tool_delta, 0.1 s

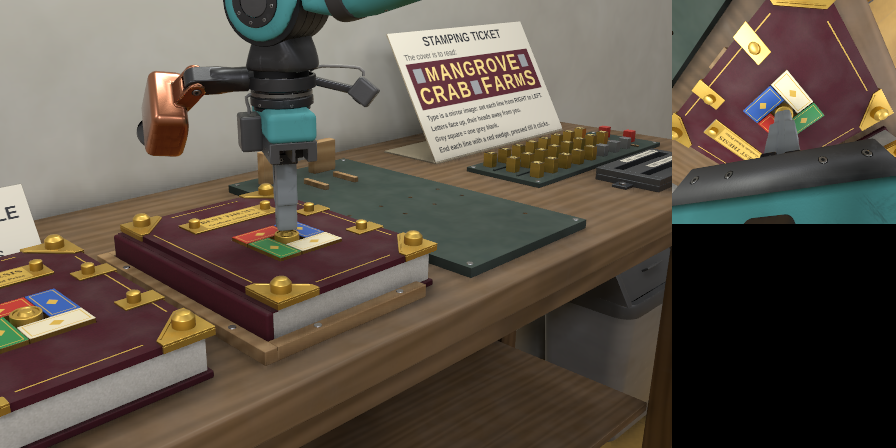R -55 254 762, 0 100 0, 24 0 -97, 0. Base. Camera 315, 0 32 95, 100 1 0

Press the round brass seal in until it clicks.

R500501511500500500500 B500500500
